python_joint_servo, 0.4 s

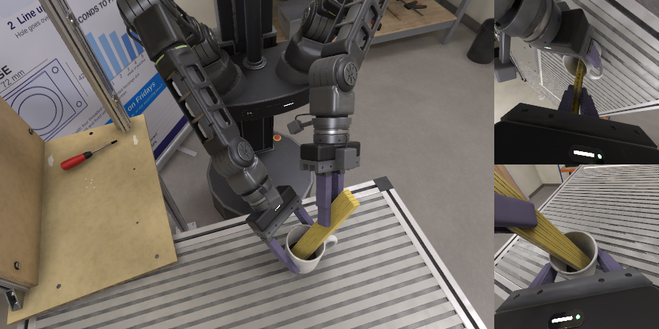R joints 3 32 7 100 32 9 111, 696 -97 949, 64 40 -66, 53 -85 0, 78. L joints -18 34 15 90 117 -34 -94, 678 -54 1059, 69 -20 -70, -16 90 -42, 17. Torso joints 529. Camera 873 -242 1581, -57 11 -82, 27 96 -5
right.servo_j([0.061, 0.564, 0.114, 1.747, 0.566, 0.151, 1.932])
right.gripper.move(0.078)
left.servo_j([-0.312, 0.592, 0.266, 1.562, 2.044, -0.588, -1.639])
left.gripper.move(0.017)
torso.move(0.529)

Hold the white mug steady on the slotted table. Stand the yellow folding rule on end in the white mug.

right.servo_j([0.059, 0.564, 0.113, 1.747, 0.566, 0.151, 1.933])
right.gripper.move(0.063)
left.servo_j([-0.311, 0.593, 0.268, 1.560, 2.046, -0.589, -1.642])
left.gripper.move(0.054)
